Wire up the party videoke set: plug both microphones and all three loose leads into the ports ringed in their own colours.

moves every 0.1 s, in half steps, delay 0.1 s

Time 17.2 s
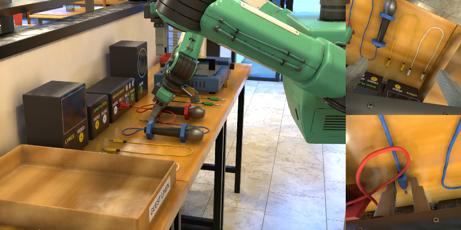C518 R484630639452586514474501404024e541523696 L495560580501600500495500400110e510518490

hold
hold
R502502499500500500477
hold
hold
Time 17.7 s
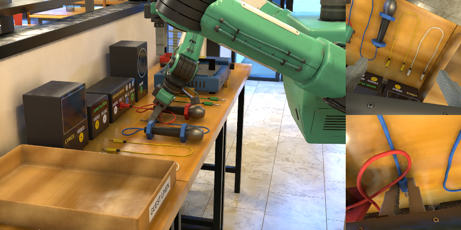C518 R484631639451586514473501404014e541523696 L495560580501600500495500400110e510518490

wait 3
R500490497
R502476499
R499452506
R498432514
R494422528
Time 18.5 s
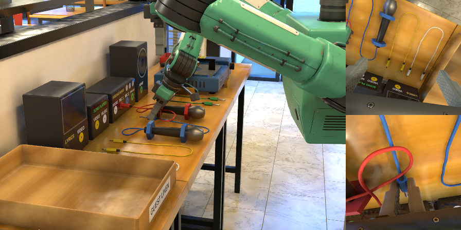C518 R484626640452586514474501404014e543520697 L495560580501600500495500400110e510518490

R491422543
R487430561
R483448575500500500500
R482494581e545526544
R482538578
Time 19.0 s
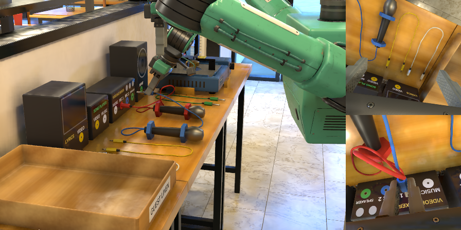C518 R481608653452587513474500403014e561513706 L495560580501600500495500400110e510518490

R486560560
R490560539
R494544518
R497526505
hold
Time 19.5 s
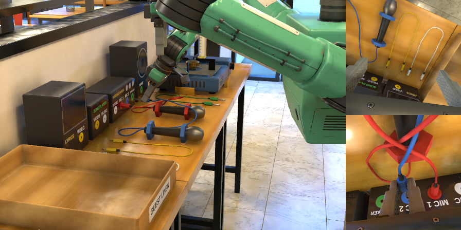C518 R477621667452587513474500404014e562522712 L495560580501600499495500400110e510519490

hold
hold
hold
R493498501
R486498501
R482498504
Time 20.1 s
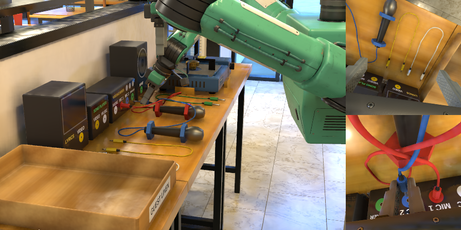C518 R476622667452587513474500404014e561523712 L495560580501600499495500400110e510519490

R484498502
R487496503
R491496502
R493498501
R493498501
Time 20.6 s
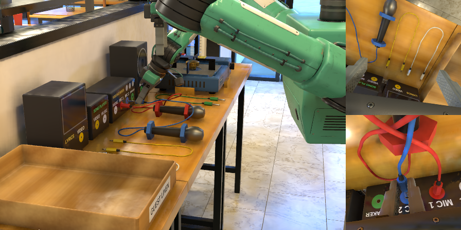C518 R472622668452587513474500404014e559523710 L495560580501600499495500400110e510519490

R493498501
R496498501
hold
R500498500
hold
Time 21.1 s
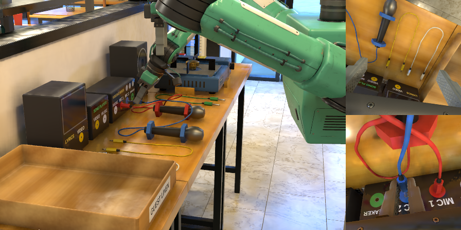C518 R470622669452587513474500403014e558523710 L495560580501600499495500400110e510519490

hold
R488498502
R477498506
R471498508
R472498507
R472498507
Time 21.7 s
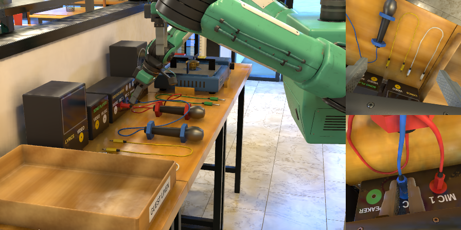C518 R466622670452587513474500403014e556523708 L495560580500600500495500400110e510519490

R473498508
R481498505501500502500
hold
hold
R494498502
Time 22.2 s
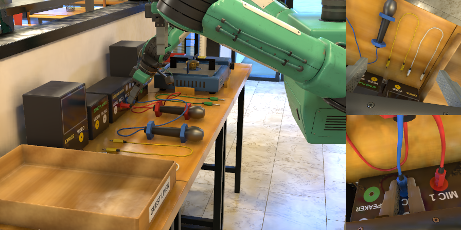C518 R464622670454588513474500403014e554522707 L495560580500600500495500400110e510519490

R503498500
R504498499
hold
hold
hold
